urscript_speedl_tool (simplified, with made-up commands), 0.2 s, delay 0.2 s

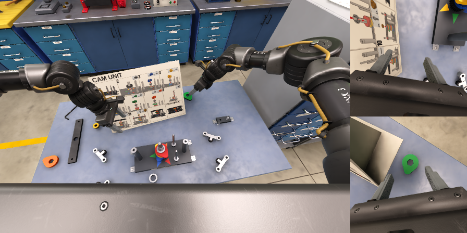R 112 575 561, -39 88 26, 56 0 83, 74. L -255 556 320, 28 96 1, 2 0 -100, 74. Base. Head 0 57. Camera 1522, 0 84 54, 100 0 0

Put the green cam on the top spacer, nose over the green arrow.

right: speedl(in_tool([0.028, -0.020, 0.059, -0.02, 0.05, 0.06]), a=5)
right: rq_move(84)
left: speedl(in_tool([0.000, 0.000, 0.000, 0.00, 0.00, 0.00]), a=5)
left: rq_move(84)
set_base([0.000, 0.000, 0.00])
set_head([0.00, 0.00])
